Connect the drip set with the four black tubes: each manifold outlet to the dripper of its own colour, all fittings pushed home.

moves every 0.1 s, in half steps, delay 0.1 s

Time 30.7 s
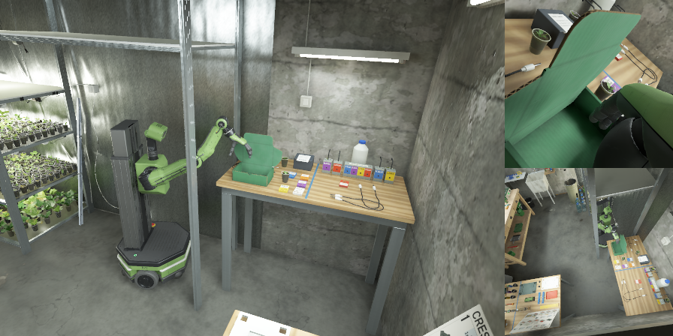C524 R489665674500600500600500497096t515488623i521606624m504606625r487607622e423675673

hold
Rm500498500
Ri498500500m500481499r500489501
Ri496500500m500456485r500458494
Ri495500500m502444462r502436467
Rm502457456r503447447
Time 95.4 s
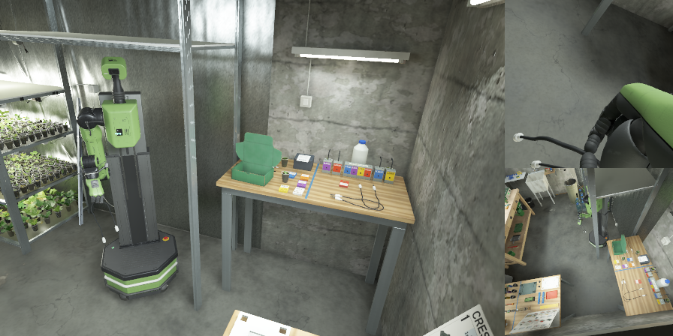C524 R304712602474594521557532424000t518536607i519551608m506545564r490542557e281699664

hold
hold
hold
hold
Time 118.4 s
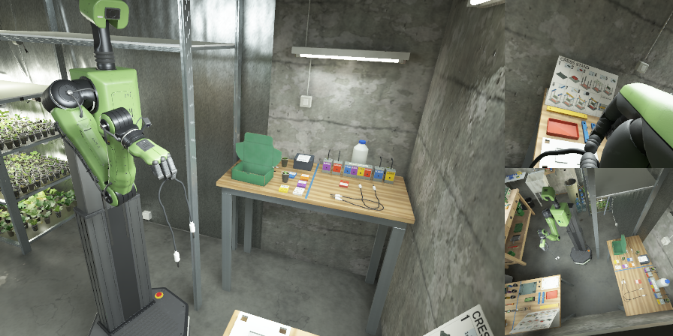C524 R447599446532595501574476438000t517537607i519551608m506545563r490542557e395626479

R510504497 B541502550
B548503557
R504500501 B554504564
B560505568
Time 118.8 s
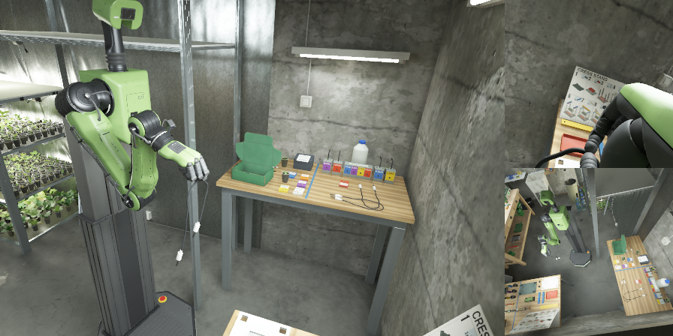C524 R472599447532595505581476447000t517537607i519551608m506545563r490542557e415626474

B566506572
B570506575
B572507576
R502500504 B574507577
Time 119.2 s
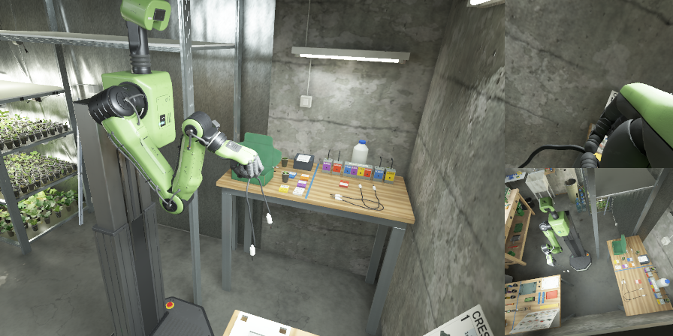C524 R510599456530595512590476464000t517537607i519551608m506545563r490542557e449626472

B574507576
B574507574
B573506573
B571506570
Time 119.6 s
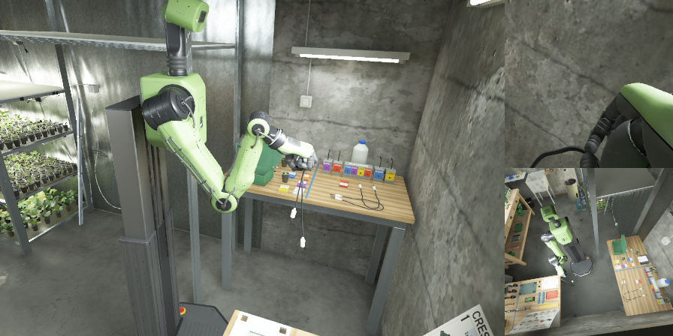C524 R552599476526595518596476485000t517537607i519551608m506545563r490542557e489626477

B567506566
B563505563
B558504556
B551504550
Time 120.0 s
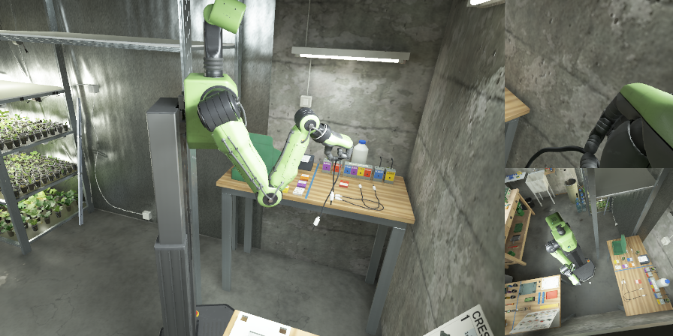C524 R586599501522595523597476505000t517537607i519551608m506545563r490542557e523626490

B545503545
B538503536
R496498499 B530502526
B521502517
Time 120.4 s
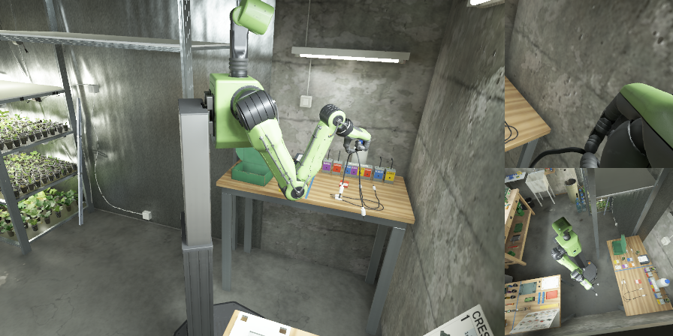C524 R605599523518595526595476519000t517537607i519551608m506545563r490542557e545626502

B512501507
R491496495 B505501504
B503501506
B507501517
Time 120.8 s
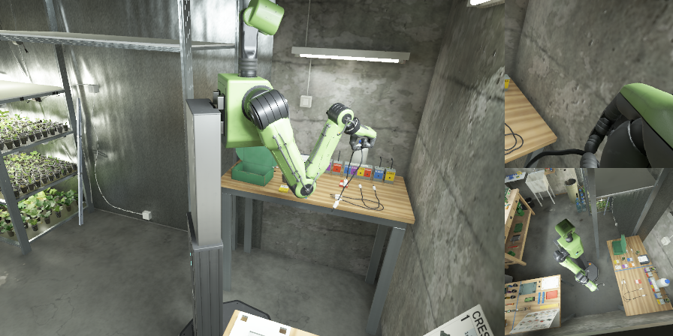C524 R611599529518595526595476522000t517537607i519551608m506545563r490542557e552626506

R502500502 B513502528
R509502507 B519502536
R509504507 B524502541
B528502547
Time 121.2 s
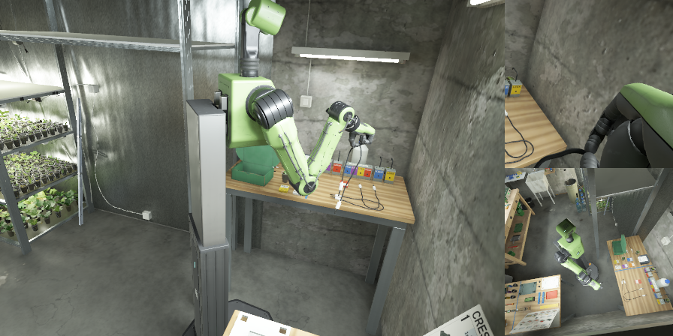C524 R613599540516595528592476530000t517537607i519551608m506545563r490542557e557626513

B531502554
B534503560
R501500504 B537503566
B540503570
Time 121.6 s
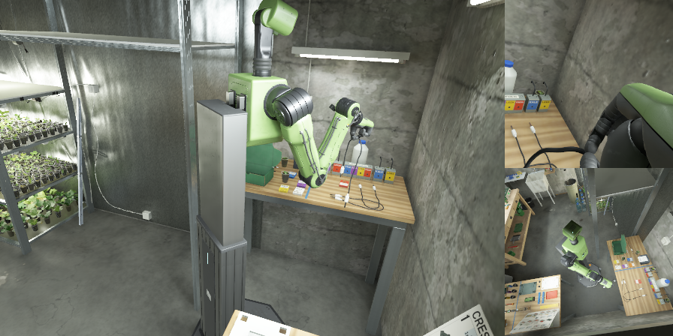C524 R619599567511595530586476546000t517537607i519551608m506545563r490542557e568626530

B541503573
R498500502 B542503576
B542503577
B542503576
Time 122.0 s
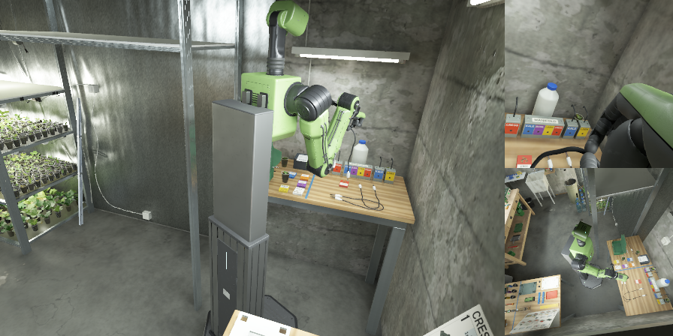C524 R621599604503595532573476564000t517537607i519551608m506545563r490542557e579626556

B540503575
B539502573
B537502568
B534502564
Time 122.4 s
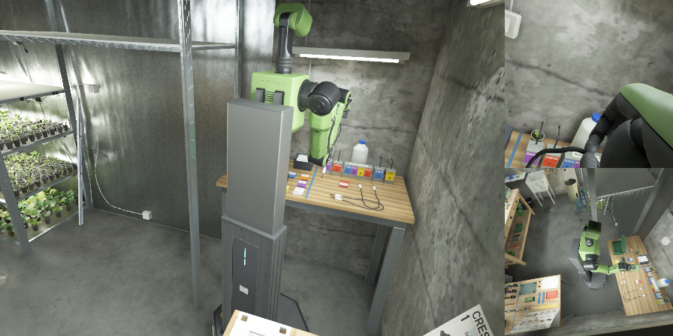C524 R613599640495595531556476579000t517537607i519551608m506545563r490542557e583626584

B530502558
B527501550
B523501541
B518500532
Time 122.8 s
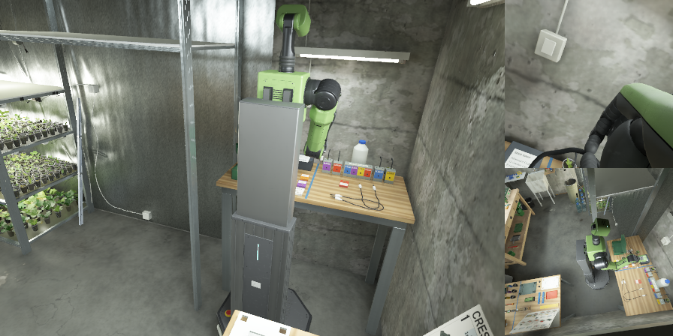C524 R600599667490595530540476588000t517537607i519551608m506545563r490542557e582626606

R501498496 B513500525
B508500516
B503500509
R499498496
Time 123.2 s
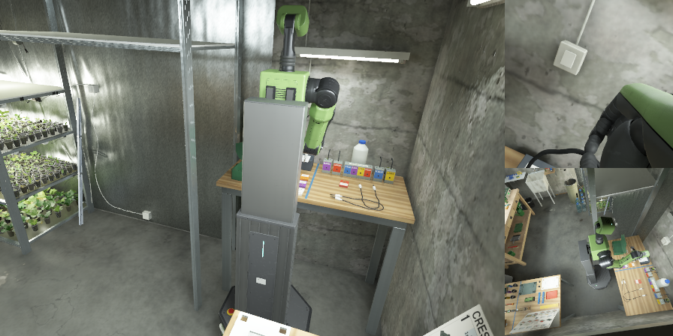C524 R595599677488595529534476591000t517537607i519551608m506545563r490542557e581626615

hold
hold
hold
hold
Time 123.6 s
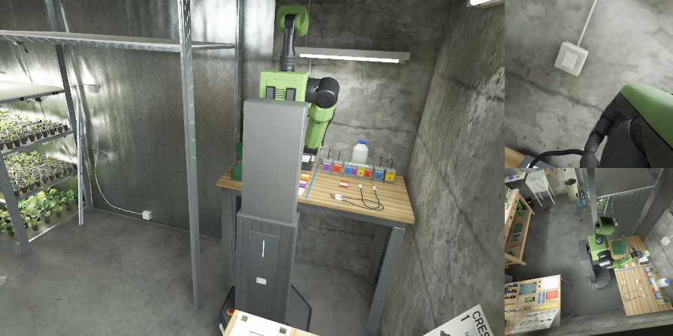C524 R594599677488595529534476591000t517537607i519551608m506545563r490542557e581626615

hold
hold
hold
hold
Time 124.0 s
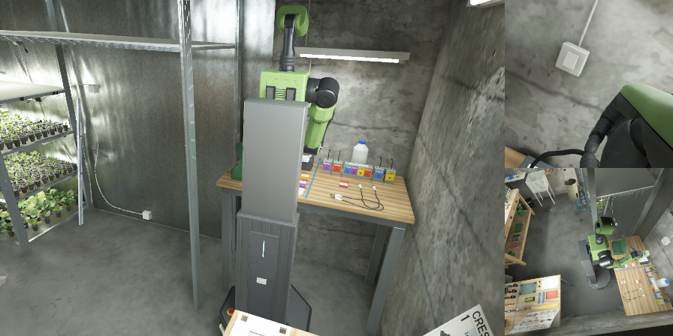C524 R594599677488595529533476591000t517537607i519551608m506545563r490542557e581626615

hold
hold
hold
hold
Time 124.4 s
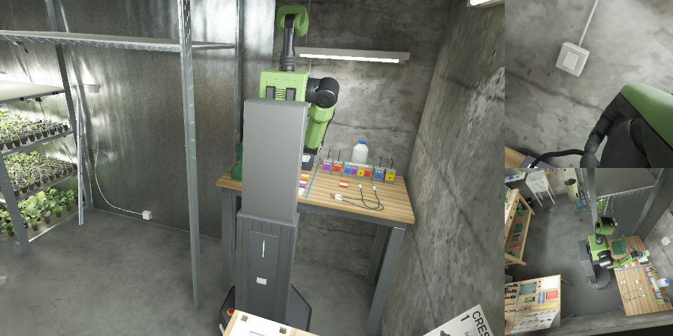C524 R594599677488595529533476591000t517537607i519551608m506545563r490542557e581626615

hold
hold
hold
hold
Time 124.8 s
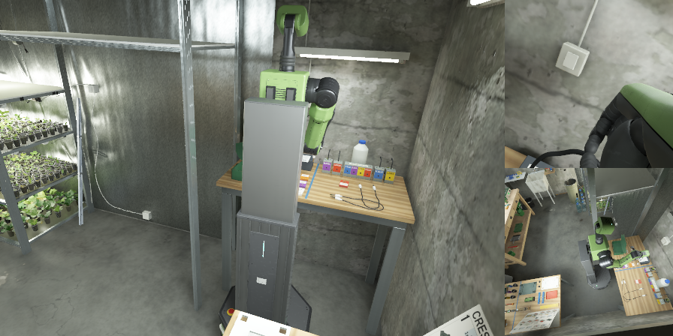C524 R594599677488595529533476591000t517537607i519551608m506545563r490542557e581626615

hold
hold
hold
hold
